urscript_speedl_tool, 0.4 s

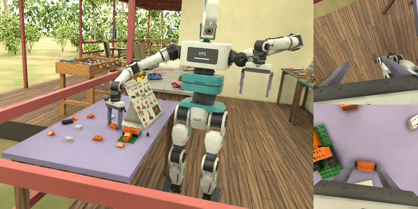R -231 599 1615, 0 100 0, -77 0 63, 83. L 561 292 1447, 0 100 0, -91 0 41, 128. Base. Camera 618, 2 26 96, 100 -7 0

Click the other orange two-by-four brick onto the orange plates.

speedl(in_tool([0.003, 0.000, 0.003, 0.00, 0.00, 0.00]), a=5) # right
rq_move(168) # right
speedl(in_tool([0.000, 0.000, 0.000, 0.00, 0.00, 0.00]), a=5) # left
rq_move(0) # left
set_base([0.000, 0.000, 0.000])
